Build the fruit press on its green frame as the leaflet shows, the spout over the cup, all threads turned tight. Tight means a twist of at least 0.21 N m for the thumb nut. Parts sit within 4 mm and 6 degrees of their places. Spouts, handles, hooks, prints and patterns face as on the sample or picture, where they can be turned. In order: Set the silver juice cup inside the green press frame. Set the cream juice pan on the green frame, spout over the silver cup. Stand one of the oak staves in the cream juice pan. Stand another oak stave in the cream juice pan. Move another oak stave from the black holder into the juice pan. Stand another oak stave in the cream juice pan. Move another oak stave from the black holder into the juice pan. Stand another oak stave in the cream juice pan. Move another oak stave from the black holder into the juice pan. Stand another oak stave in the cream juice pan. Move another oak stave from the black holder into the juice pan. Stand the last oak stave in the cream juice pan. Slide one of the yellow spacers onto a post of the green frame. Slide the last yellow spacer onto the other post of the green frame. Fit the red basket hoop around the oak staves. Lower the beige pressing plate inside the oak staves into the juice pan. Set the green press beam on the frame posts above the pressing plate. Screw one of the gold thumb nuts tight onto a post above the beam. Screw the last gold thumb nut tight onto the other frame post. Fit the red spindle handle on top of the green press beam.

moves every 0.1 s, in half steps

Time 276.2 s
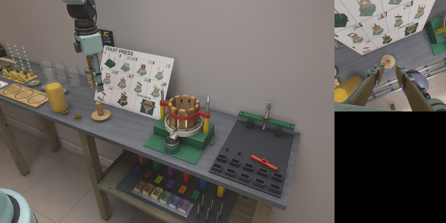C534 R414642520501600499551498414043e398469442

R475568510
R492548503
R500524500
hold
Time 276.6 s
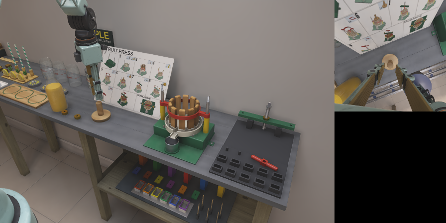C534 R412651521500600500551500414043e398474449

hold
R500500500
R500504500
R500516500
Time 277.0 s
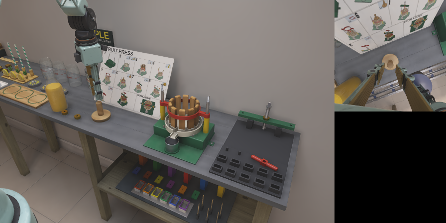C534 R412652520500600500551500414043e399474449

R500528500
R500540500
R500542500
R500536500
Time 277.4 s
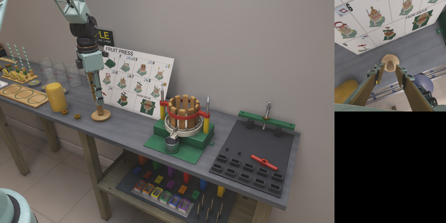C534 R412660521500600500551500414043e399479453

R499524499
R500510500
hold
hold
R500500500500500500481
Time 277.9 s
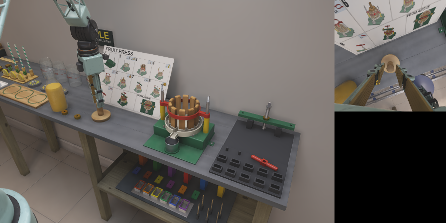C534 R412662520500600500551500414044e400480455

hold
hold
hold
hold
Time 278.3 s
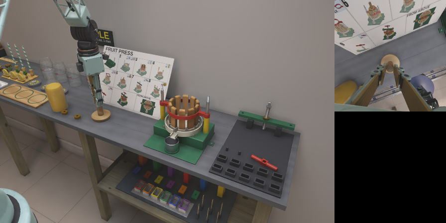C534 R412662520500600500551500414027e400481455

hold
R500498500500500500496
hold
hold
R500500500
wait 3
R501476499
R504452493
R513426477
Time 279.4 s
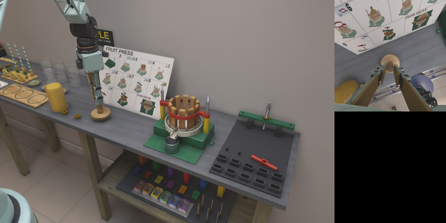C534 R413657520500600500551500414027e399477452

R522418461500502500500
R535420440
R547436427497502500500
R556454419497504500500
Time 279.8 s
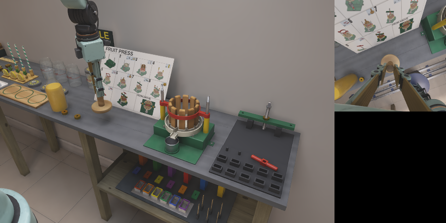C534 R420641508500600502550502413027e402465435

R563464417
R572468419496504499500
R578468425
R580466432494504497500
